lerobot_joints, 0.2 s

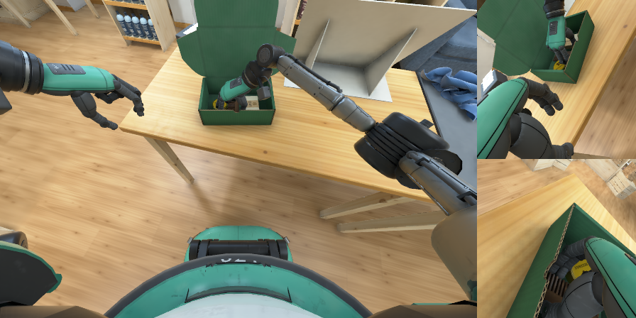R joints 71 19 -61 71 82 -68 -50, 572 21 18, 1 0 -100, 3 100 0, 38, tips 15 17 124, 24 70 125, 7 70 125, -10 43 56, -22 42 50. L joints 20 43 17 132 73 -99 -15, 424 262 170, 1 0 -100, -71 71 -1, 47, tips 14 -16 124, 24 -78 125, 7 -77 125, -10 -40 66, -21 -39 59. Torso joints 159. Base. Head 0 50. Camera 173 0 457, 44 0 -90, 0 -100 0
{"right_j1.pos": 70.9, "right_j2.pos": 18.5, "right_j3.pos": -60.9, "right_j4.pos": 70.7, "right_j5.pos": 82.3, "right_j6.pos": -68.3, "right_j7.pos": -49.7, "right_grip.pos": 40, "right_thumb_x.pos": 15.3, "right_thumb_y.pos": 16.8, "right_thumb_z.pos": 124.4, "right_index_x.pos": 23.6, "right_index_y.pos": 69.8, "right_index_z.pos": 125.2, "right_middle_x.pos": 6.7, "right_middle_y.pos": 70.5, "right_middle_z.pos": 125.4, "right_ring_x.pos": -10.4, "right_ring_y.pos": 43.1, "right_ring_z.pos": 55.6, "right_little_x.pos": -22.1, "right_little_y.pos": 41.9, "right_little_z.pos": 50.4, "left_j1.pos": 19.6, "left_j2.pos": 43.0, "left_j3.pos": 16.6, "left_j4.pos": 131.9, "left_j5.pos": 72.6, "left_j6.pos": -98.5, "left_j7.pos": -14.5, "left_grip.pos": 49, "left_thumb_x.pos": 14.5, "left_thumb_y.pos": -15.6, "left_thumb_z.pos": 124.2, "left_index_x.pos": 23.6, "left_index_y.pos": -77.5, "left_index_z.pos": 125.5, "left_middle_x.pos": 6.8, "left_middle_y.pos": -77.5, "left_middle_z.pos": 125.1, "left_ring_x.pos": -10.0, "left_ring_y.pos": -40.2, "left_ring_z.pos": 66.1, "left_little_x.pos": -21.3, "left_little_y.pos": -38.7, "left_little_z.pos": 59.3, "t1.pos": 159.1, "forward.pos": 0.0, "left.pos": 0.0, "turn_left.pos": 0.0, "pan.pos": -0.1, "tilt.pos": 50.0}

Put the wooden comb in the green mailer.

{"right_j1.pos": 70.7, "right_j2.pos": 18.6, "right_j3.pos": -61.0, "right_j4.pos": 70.6, "right_j5.pos": 82.3, "right_j6.pos": -68.2, "right_j7.pos": -49.8, "right_grip.pos": 42, "right_thumb_x.pos": 15.3, "right_thumb_y.pos": 14.8, "right_thumb_z.pos": 124.4, "right_index_x.pos": 24.6, "right_index_y.pos": 71.8, "right_index_z.pos": 125.2, "right_middle_x.pos": 6.7, "right_middle_y.pos": 72.5, "right_middle_z.pos": 125.4, "right_ring_x.pos": -10.6, "right_ring_y.pos": 43.4, "right_ring_z.pos": 55.6, "right_little_x.pos": -21.4, "right_little_y.pos": 41.1, "right_little_z.pos": 50.8, "left_j1.pos": 19.8, "left_j2.pos": 43.0, "left_j3.pos": 16.5, "left_j4.pos": 131.9, "left_j5.pos": 72.6, "left_j6.pos": -98.5, "left_j7.pos": -14.5, "left_grip.pos": 49, "left_thumb_x.pos": 14.6, "left_thumb_y.pos": -15.5, "left_thumb_z.pos": 124.2, "left_index_x.pos": 23.6, "left_index_y.pos": -77.9, "left_index_z.pos": 125.5, "left_middle_x.pos": 6.7, "left_middle_y.pos": -77.5, "left_middle_z.pos": 125.0, "left_ring_x.pos": -10.1, "left_ring_y.pos": -40.3, "left_ring_z.pos": 66.5, "left_little_x.pos": -21.1, "left_little_y.pos": -38.7, "left_little_z.pos": 59.4, "t1.pos": 158.9, "forward.pos": -0.1, "left.pos": 0.1, "turn_left.pos": 0.0, "pan.pos": 0.0, "tilt.pos": 50.0}
